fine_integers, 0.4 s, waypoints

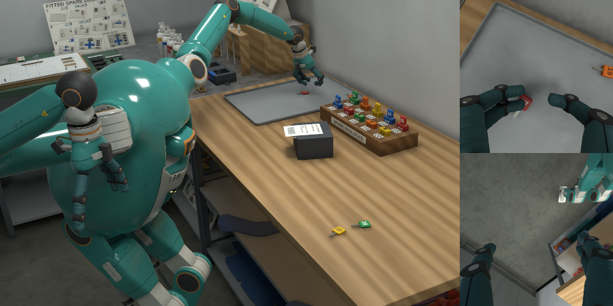R 202 -464 254, 0 0 -100, 0 100 0, 126, tips 0 -75 146, 12 74 147, -12 74 147. L 333 813 43, 20 34 -92, 90 -44 3, 32, tips 0 25 130, 12 -24 131, -12 -24 131. Base. Camera 807 -1254 818, -34 83 -45, 94 34 -8
20243,-46401,25396,-2,-31410,-4,12610,0,-7490,14558,1152,7365,14673,-1151,7365,14673,33272,81314,4324,-24590,-15481,-5273,3168,0,2502,12996,1152,-2394,13077,-1151,-2359,13067,0,0,0

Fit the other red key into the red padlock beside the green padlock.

20243,-46407,25395,-2,-31410,-4,12610,0,-7487,14559,1152,7360,14675,-1151,7360,14675,33286,80922,2528,-24551,-15532,-5280,3148,0,2507,12987,1151,-2403,13069,-1151,-2283,13066,19,-14,1
